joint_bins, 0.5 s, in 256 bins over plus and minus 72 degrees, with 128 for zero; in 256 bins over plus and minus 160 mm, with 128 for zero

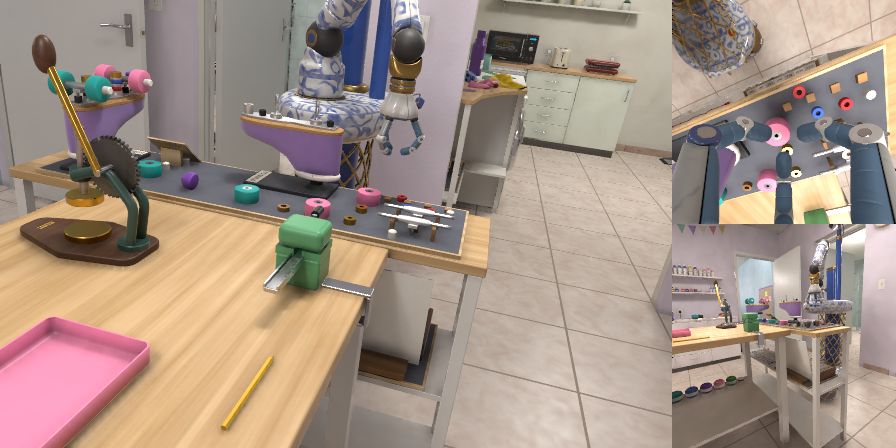R joints -62 37 -23 106 21 42 -13, 389 318 910, 0 0 -100, 77 64 0, 31, tips 0 -23 133, 21 12 132, -20 11 132. Torso joints 570. Base. Camera 1644 563 1246, -88 -26 -39, -32 94 10

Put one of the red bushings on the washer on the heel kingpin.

127 143 136 121 130 119 127 55 128 128 128 128 128 128 128 128 128 128 128 128 128
